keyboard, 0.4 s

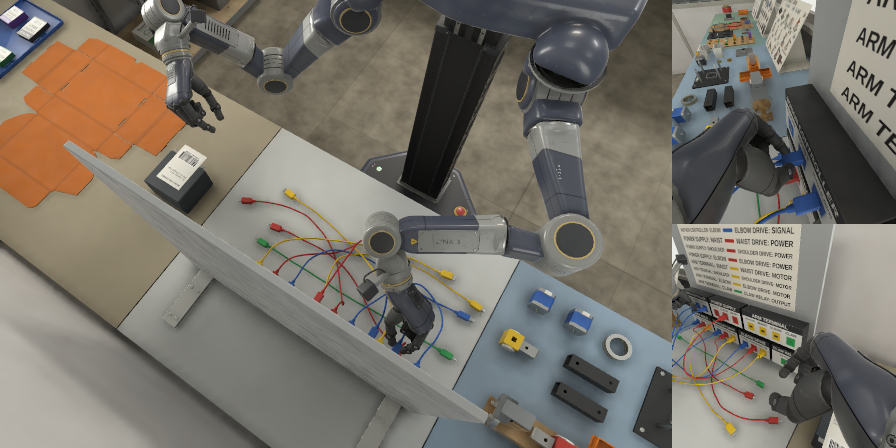R -286 783 568, 53 79 -32, -32 -17 -93, 11, tips 15 28 124, 15 66 126, 7 44 74, -10 40 66, -21 39 60. L 96 876 106, -27 83 -48, -86 1 50, 1, tips 13 -37 123, 15 -61 125, 7 -45 63, -11 -43 56, -22 -42 51. Base. Camera 1056, -2 92 38, 100 3 0

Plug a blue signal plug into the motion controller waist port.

R> x1 L> a2 s1 x1 thumb -1 0 0
